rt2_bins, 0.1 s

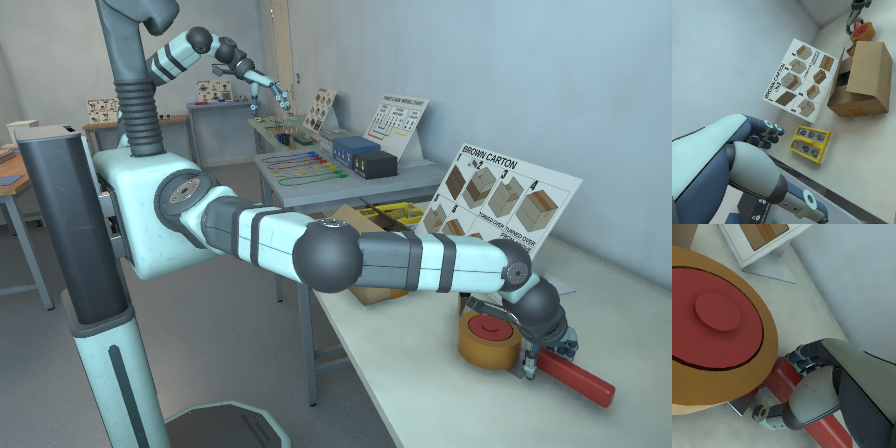R 440 -650 797, 2 1 -100, 100 -5 2, 48, tips 13 9 105, 18 69 106, 3 70 106, -10 70 102. L 443 190 1161, 8 -9 -99, -63 76 -12, 81, tips 13 10 103, 18 -90 104, 3 -90 105, -11 -90 102. Base. Camera -140 -867 1282, 56 74 -38, 78 -62 -5

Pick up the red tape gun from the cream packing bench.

0 128 128 127 128 128 128 106 128 128 128 128 128 128 128 128 128 128 128 128 128 128 128 128 128 128 0 128 128 128 128 128 128 128 128 128 128 128 128 128 128 128
